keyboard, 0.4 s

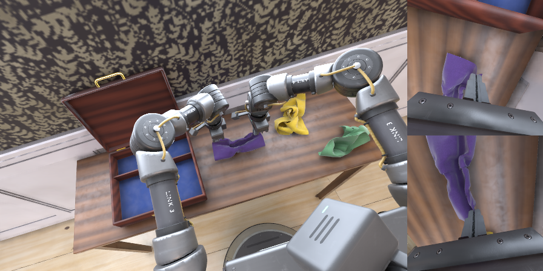R 100 826 474, 0 100 0, -26 -1 97, 2. L -66 826 456, 0 100 1, -25 -1 97, 2. Base. Camera 883, -13 86 49, 99 15 0

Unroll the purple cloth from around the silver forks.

R> d4 r7 s6 x1 L> a2 r11 s10 x2
